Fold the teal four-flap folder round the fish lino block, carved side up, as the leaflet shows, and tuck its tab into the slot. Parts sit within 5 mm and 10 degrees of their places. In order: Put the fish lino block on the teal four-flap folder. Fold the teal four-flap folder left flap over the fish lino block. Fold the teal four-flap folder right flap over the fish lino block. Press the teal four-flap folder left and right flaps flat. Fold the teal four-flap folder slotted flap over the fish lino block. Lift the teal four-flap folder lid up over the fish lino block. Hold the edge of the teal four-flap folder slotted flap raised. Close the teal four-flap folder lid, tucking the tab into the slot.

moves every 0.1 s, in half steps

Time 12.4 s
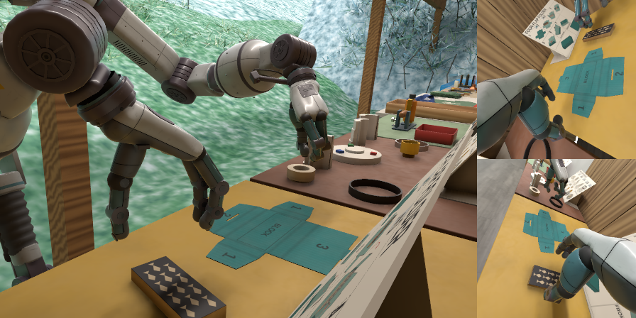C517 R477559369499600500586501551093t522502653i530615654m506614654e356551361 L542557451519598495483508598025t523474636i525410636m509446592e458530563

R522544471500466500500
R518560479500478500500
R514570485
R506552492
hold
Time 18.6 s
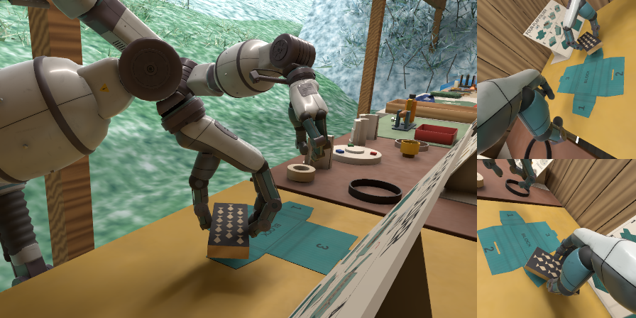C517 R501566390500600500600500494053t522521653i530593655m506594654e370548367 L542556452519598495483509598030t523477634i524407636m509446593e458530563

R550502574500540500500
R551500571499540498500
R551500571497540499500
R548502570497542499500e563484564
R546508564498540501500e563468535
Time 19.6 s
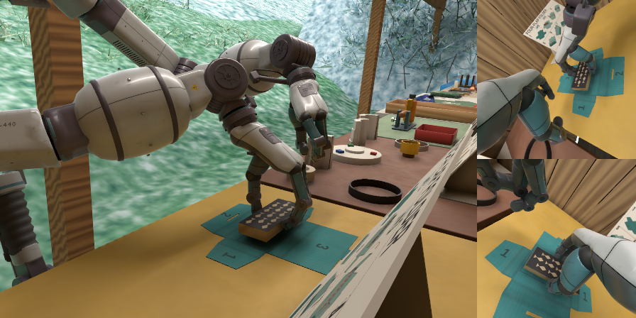C517 R520576417500600499582500443053t522521653i530593655m506594654e394540385 L542557452519598494483509598030t523477634i524407636m509446593e458530563

hold
hold
hold
R501502502
R501504504500498500500e504494492
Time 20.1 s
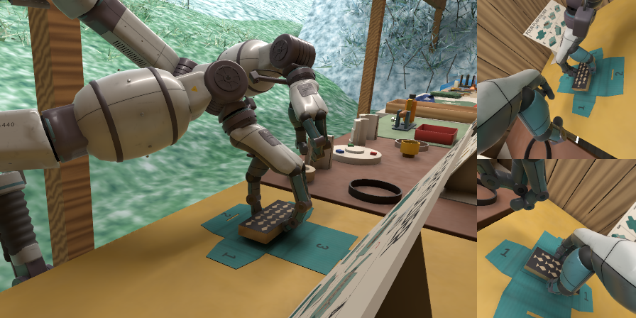C517 R520576417500600500582500443053t522521653i530593655m506594654e394540385 L542556452519598494483509598030t523477634i524407636m509446593e458530563

R500508506e504488488
R501508502e505486483
R501508502e505488483
R500508500e504488482
R500508500e505488483
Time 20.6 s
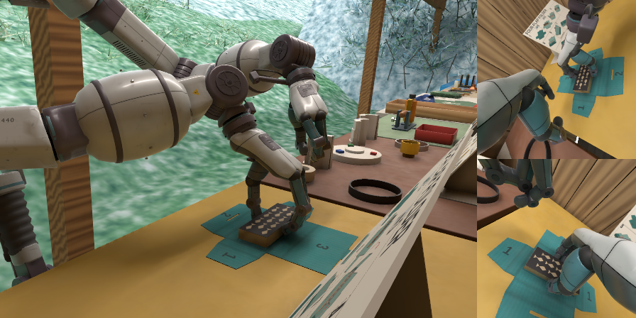C517 R520578418500600500583500444053t522521653i530593655m506594654e395537381 L542557452519598494483509598030t523477634i524407636m509446593e458530563

R500506500e505486483
R498510501e503488486
R500500500e500500500 L500500500
hold
hold
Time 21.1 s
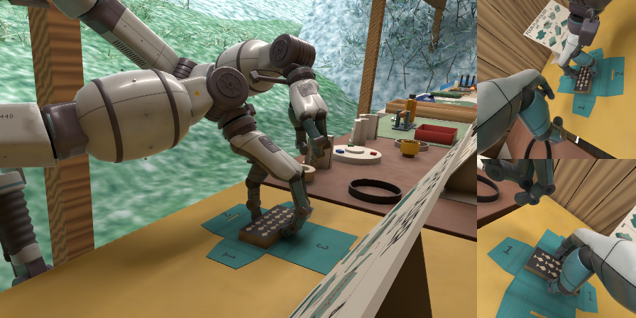C517 R520579418500600500583500444052t522521653i530594655m506594655e395536380 L542556452519598494483509598030t523477634i524407636m509446593e458530563

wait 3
Rt502520497i499486498
Rt501510499i499493499m500496499
Rt500499500i501500500m500500501
Ri501501500m500501500
Rm500501500
Rt500499500i500501500m500501499
Ri500501500m500502500
Rt500495500i500506500m500506500
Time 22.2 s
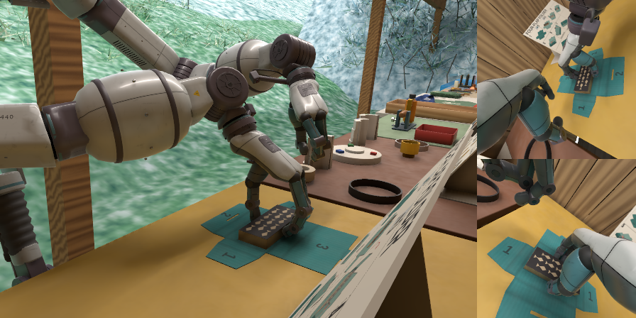C517 R520579418500600500583500444058t522518653i531596655m506597655e395536380 L542556452519598494483509598030t523477634i524407636m509446593e458530563

Rt500492500i499509500m500508500
Rt500490500i499511500m500510500
Rt500490500i499511500m500510500
Rt500493500m500508500
hold
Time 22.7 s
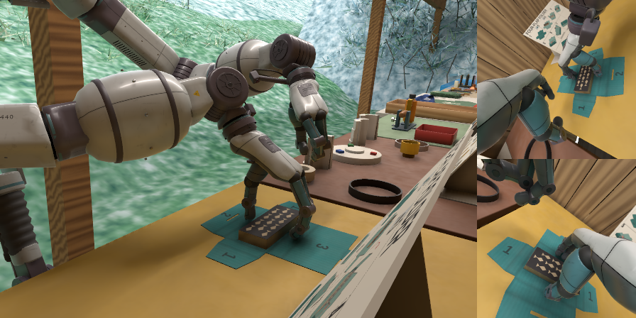C517 R520579418500600500583500444085t522506653i530611655m506611655e395536380 L542556452519598494483509598030t523477634i524407636m509446593e458530563

hold
hold
R499486498
R499466498
R500438500
R501418502
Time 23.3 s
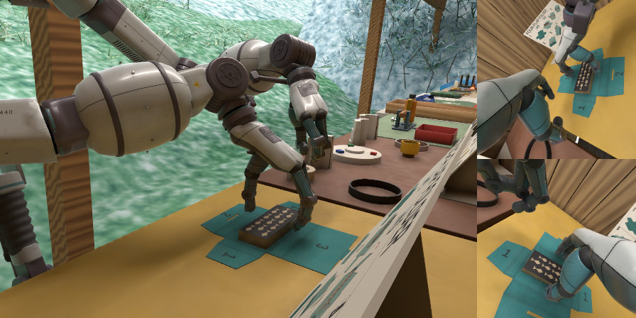C517 R520573417500600500583500444086t522505653i529611655m506612655e396535379 L542556452519598494483509598030t523477634i524407636m509446593e458530563

R501430502
R500464500e512484492
hold
hold
hold
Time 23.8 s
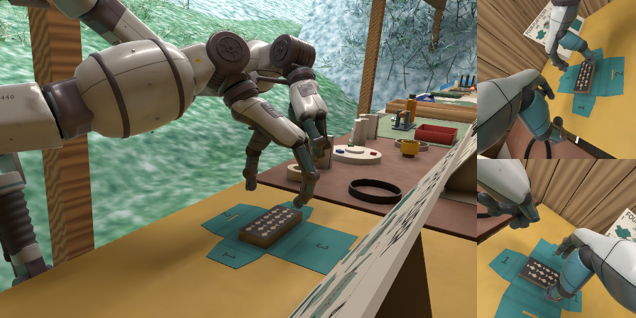C517 R520563417500600500583500444086t522505653i529611655m506612655e399532377 L542556452519598494483509598030t523477634i524407636m509446593e458530563

hold
Rt500497500i499504500m500492498
Rt500491500i497510500m501468486
R500500500t500486500i494512500m502452464
Rt500485499i493511499m502454451
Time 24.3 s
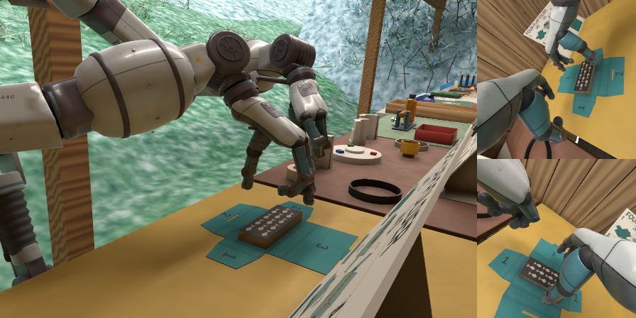C517 R520563417500600500583500444083t521493653i525623655m505571630e399532377 L542556452519598494483509598030t523477634i524407636m509446593e458530563

Ri495508498m504474458
Rt500495499
Rm500497491
Rm500500493
R500490500t500503501i500499501
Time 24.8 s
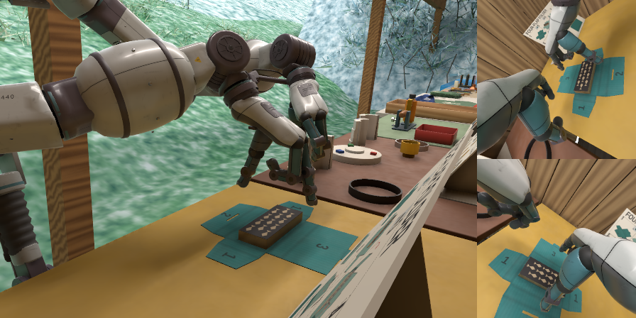C517 R520563417500600500583500444085t522486652i522629653m509554595e399532377 L542556452519598494483509598030t523477634i524407636m509446593e458530563

R500448500t500506502i500495502 L501506497
R500404500t500509502i500492502e529448475 L500512494
R501380502t500510501i500490501e538426463 L501516491
R499380498t500511500i500490500e538428469 L502516493
R499384498t500509499i500490499e536436481 L502518493
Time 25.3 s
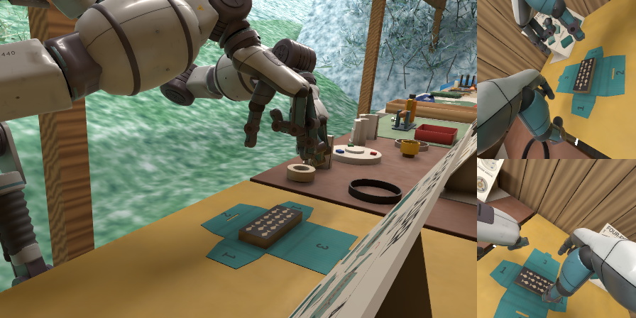C517 R520539417501600500583499444064t522500654i522615655m509555593e405520372 L542560450519598494483509598030t523477634i524407636m509446593e458531562

R500380500t500509500i500490500e539420471 L502516493
R500380500t500509500i500490499e538408469 L502512493
R496384495t500509498i500489493e534392458 L500516494
R490390483t500510492i501489487e521376439 L500516494
R482400468498494501500t501509487i502490483e503374427 L500516494
